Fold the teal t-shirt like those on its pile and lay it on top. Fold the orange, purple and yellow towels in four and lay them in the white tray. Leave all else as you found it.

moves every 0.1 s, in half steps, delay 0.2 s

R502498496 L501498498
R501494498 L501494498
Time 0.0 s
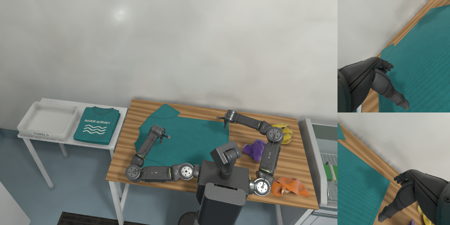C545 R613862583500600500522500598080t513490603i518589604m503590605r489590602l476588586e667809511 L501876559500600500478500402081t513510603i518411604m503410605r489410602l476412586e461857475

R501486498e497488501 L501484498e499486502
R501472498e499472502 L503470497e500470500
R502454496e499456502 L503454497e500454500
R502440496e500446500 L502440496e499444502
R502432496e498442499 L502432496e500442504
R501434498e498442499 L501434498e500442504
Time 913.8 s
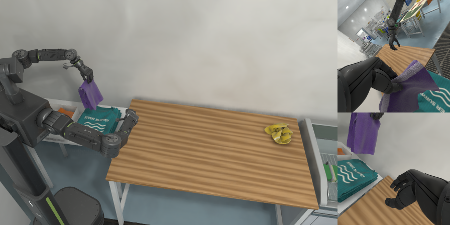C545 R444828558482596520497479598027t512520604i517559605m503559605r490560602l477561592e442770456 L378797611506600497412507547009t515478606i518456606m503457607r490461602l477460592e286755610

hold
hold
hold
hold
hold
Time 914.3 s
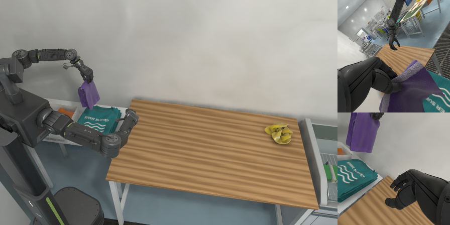C545 R444828558482596520497479598027t512520604i517559605m503559605r490560602l477561592e442770456 L378797611506600497412507547009t515478606i518456606m503457607r490461602l477460592e286755610

hold
hold
hold
hold
hold
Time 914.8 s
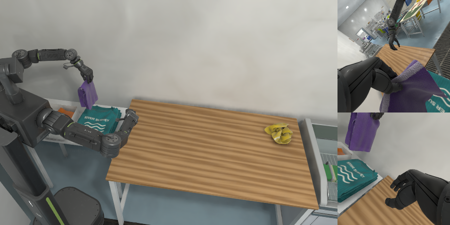C545 R444828558482596520497479598027t512520604i517559605m503559605r490560602l477561592e442770456 L378797611506600497412507547009t515478606i518456606m503457607r490461602l477460592e286755610

hold
hold
hold
hold
hold
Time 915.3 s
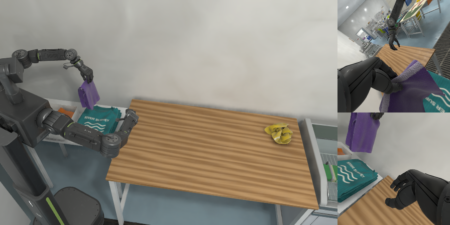C545 R444828558482596520497479598027t512520604i517559605m503559605r490560602l477561592e442770456 L378797611506600497412507547009t515478606i518456606m503457607r490461602l477460592e286755610

hold
hold
hold
hold
hold
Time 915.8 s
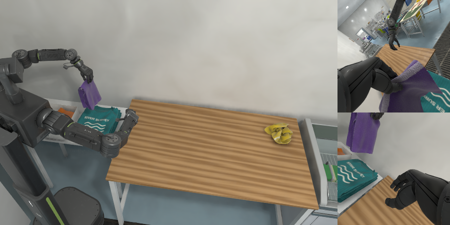C545 R444828558482596520497479598027t512520604i517559605m503559605r490560602l477561592e442770456 L378797611506600497412507547009t515478606i518456606m503457607r490461602l477460592e286755610

hold
hold
hold
hold
hold
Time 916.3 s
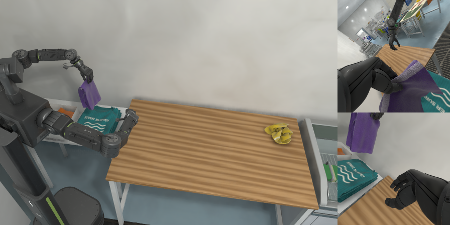C545 R444828558482596520497479598027t512520604i517559605m503559605r490560602l477561592e442770456 L378797611506600497412507547009t515478606i518456606m503457607r490461602l477460592e286755610

hold
hold
hold
hold
hold
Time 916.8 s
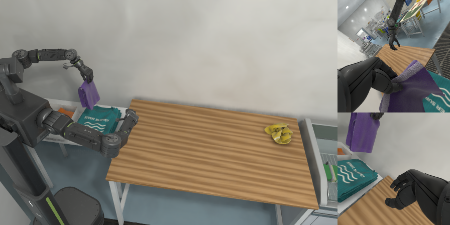C545 R444828558482596520497479598027t512520604i517559605m503559605r490560602l477561592e442770456 L378797611506600497412507547009t515478606i518456606m503457607r490461602l477460592e286755610

hold
hold
hold
hold
hold
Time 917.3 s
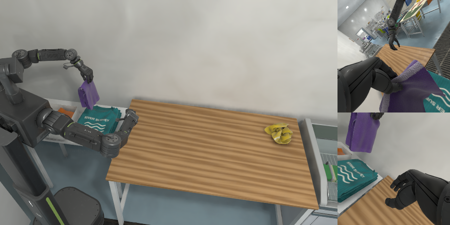C545 R444828558482596520497479598027t512520604i517559605m503559605r490560602l477561592e442770456 L378797611506600497412507547009t515478606i518456606m503457607r490461602l477460592e286755610

hold
hold
hold
hold
hold
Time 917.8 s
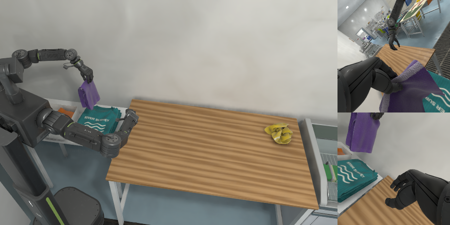C545 R444828558482596520497479598027t512520604i517559605m503559605r490560602l477561592e442770456 L378797611506600497412507547009t515478606i518456606m503457607r490461602l477460592e286755610

hold
hold
hold
hold
hold
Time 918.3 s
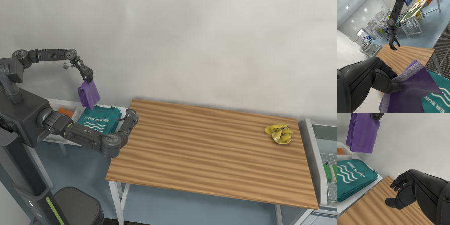C545 R444828558482596520497479598027t512520604i517559605m503559605r490560602l477561592e442770456 L378797611506600497412507547009t515478606i518456606m503457607r490461602l477460592e286755610

hold
hold
hold
hold
L481506503500490500500
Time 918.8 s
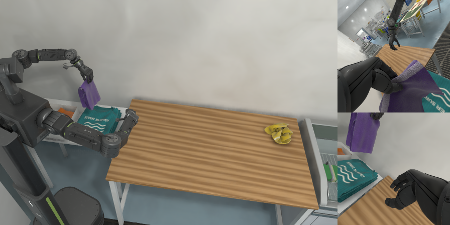C545 R444828558482596520497479598027t512520604i517559605m503559605r490560602l477561592e442770456 L378797611506600497412507547009t515478606i518456606m503457607r490461602l477460592e286755610

L460512512501480498500
L442516519501474498500
L436518523501470498500
L434518522501470498500
L437518521500470500500e406502491
L437518521500470500500e406500487
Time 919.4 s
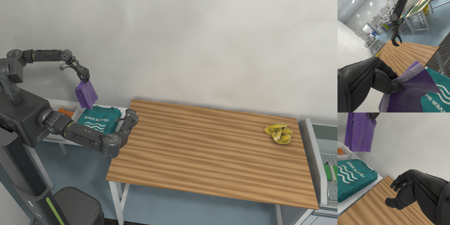C545 R444828558482596520497479598027t512520604i517559605m503559605r490560602l477561592e442770456 L370799614508600498407508535009t514478606i518456606m503457607r490461602l477460592e276756610

L437518521500470500500
L437518521501470498500t500492498
L437518521499470497500m501504498
L437518521501470498500
L437518521500468500500i500504499
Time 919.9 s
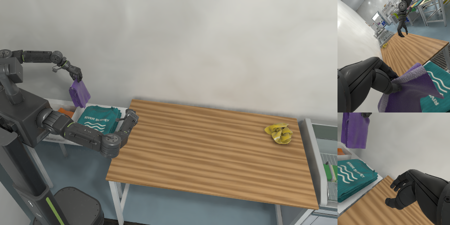C545 R444828558482596520497479598027t512520604i517559605m503559605r490560602l477561592e442770456 L356803620509600500401509515009t512478606i518456606m503456607r490461602l477460592e261755608

L437518521500468500500
L437518521500468500500e422508468
L438518520501470498500e423510466
L438520520501470498500e430508464
L438520520501470498500e431512463
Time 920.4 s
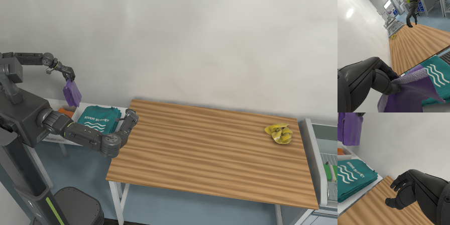C545 R444828558482596520497479598027t512520604i517559605m503559605r490560602l477561592e442770456 L343806625510599502401510493009t511479606i518457606m504456607r490461602l477460592e248756604

L438520520500470500500
L439518522500468500500
L440518520500470500500
L440518520501470498500
L438518520501470498500
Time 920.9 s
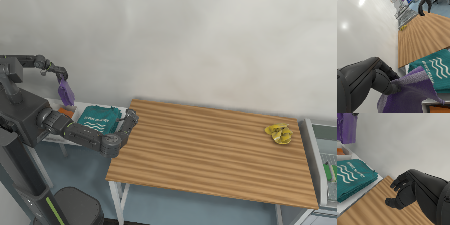C545 R444828558482596520497479598027t512520604i517559605m503559605r490560602l477561592e442770456 L330810631511599504405512472009t510479606i518457606m504456607r490461602l477460592e236757598

L438518520501468498500
L438520520500468500500
L440520520500468500500
L442518519500472500500
L460512514500480500500
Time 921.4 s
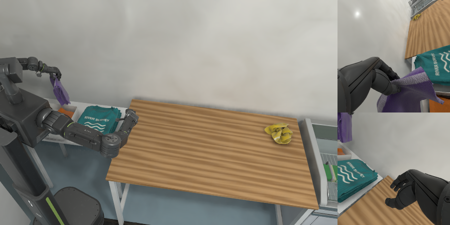C545 R444828558482596520497479598027t512520604i517559605m503559605r490560602l477561592e442770456 L317813636512599507413513452009t509479605i518458606m504456607r490461602l477460592e227760591

L479508504
hold
hold
hold
L505500493500498500500
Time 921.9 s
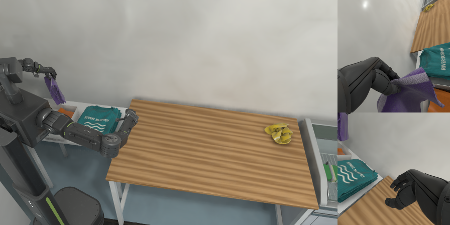C545 R444828558482596520497479598027t512520604i517559605m503559605r490560602l477561592e442770456 L308816640511599508421514441009t509479605i518458606m504456607r490461602l477460592e223762587

hold
hold
L492506499502494501500
L475512507503484499500
L460516514503476499500
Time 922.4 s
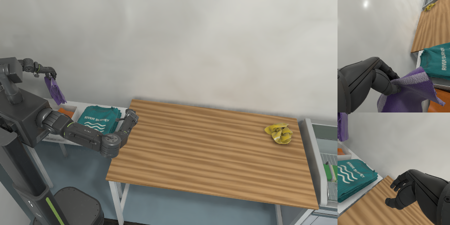C545 R444828558482596520497479598027t512520604i517559605m503559605r490560602l477561592e442770456 L308816640511599508421514440009t509479605i518458606m504456607r490461602l477460592e222762587

L452518517503472499500
L448520520504470500500
L448520520504470500500
L448520520505468498500
L448520520503468497500
